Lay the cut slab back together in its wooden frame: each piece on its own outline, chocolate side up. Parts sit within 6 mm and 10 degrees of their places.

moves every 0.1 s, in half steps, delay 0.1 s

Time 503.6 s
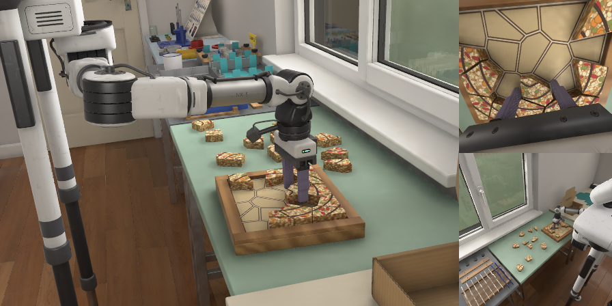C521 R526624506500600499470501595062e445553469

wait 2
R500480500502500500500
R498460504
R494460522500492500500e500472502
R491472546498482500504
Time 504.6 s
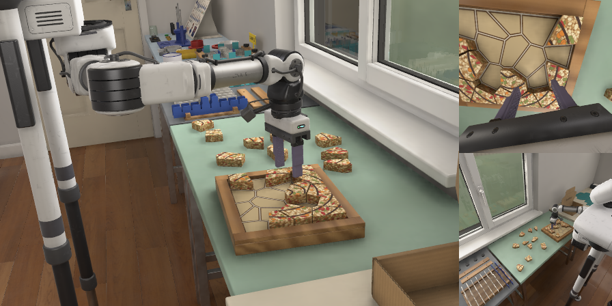C521 R523615525501600499449501586062e451548472

R478500618500458502500e561498531
R478502618502458500500e565506537
R478500618502458500500e567504541
R478500618502458500500e573504553
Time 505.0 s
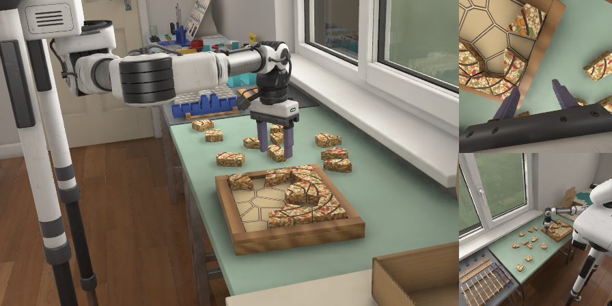C521 R518615547500600499427501568066e462548477

R478500618500458502500e575502559
R476500618500458502500e575502567
R478500618502458500500e573500577
R478502616502460500500
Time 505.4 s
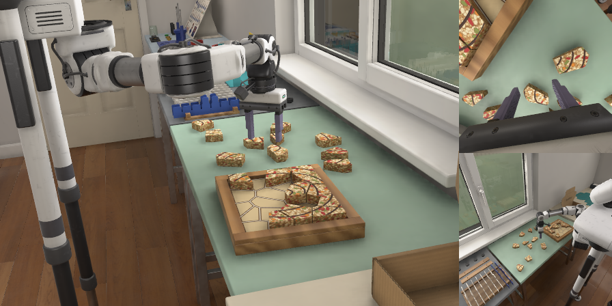C521 R513615573500600499409500542066e478549491

R480508608500462500500
R482516596500466500500
R485526574502474500500e537514561
R491530552502482500500
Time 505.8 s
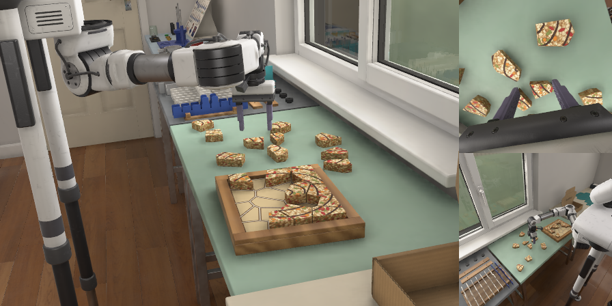C521 R508618599500600499401500511066e494551512

R497520528500490500500
hold
hold
hold
